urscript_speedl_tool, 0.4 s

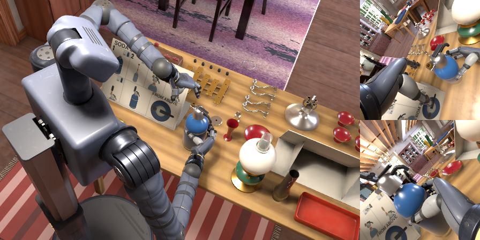R 184 1249 874, -31 13 94, 95 -3 32, 89, tips 15 -10 124, 21 94 125, 4 93 125, -13 92 122, -28 89 109. L 112 1133 944, -1 100 4, -94 0 -34, 96, tips 16 12 123, 23 -105 124, 6 -106 125, -10 -40 66, -21 -39 61. Base. Camera 1392, 7 81 59, 100 -8 0

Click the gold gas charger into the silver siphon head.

speedl(in_tool([0.000, 0.000, 0.000, 0.00, 0.00, 0.00]), a=5) # right
rq_move(11) # right
set_thumb([-0.011, -0.074, -0.013]) # right
set_index([0.004, 0.057, 0.000]) # right
set_middle([0.002, 0.024, 0.000]) # right
set_ring([0.000, 0.013, 0.000]) # right
set_little([0.000, 0.005, -0.003]) # right
speedl(in_tool([-0.052, 0.074, 0.054, 0.00, -0.05, -0.22]), a=5) # left
rq_move(66) # left
set_thumb([-0.001, -0.045, 0.002]) # left
set_index([0.000, 0.038, 0.003]) # left
set_middle([0.000, 0.043, 0.000]) # left
set_ring([0.000, 0.000, 0.000]) # left
set_little([0.000, 0.000, 0.000]) # left
set_base([0.000, 0.000, 0.000])
